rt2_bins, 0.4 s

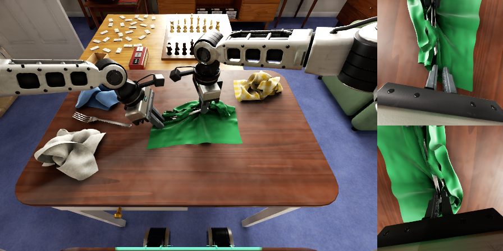R 491 -48 833, 0 0 -100, 97 25 0, 9. L 443 93 816, 0 -43 -90, -100 0 0, 13. Base. Head 0 54. Camera 112 0 1260, 58 0 -81, 0 -100 0

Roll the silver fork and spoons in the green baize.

0 129 120 130 128 128 126 255 128 128 128 128 128 128 225 128 128 128 128 128
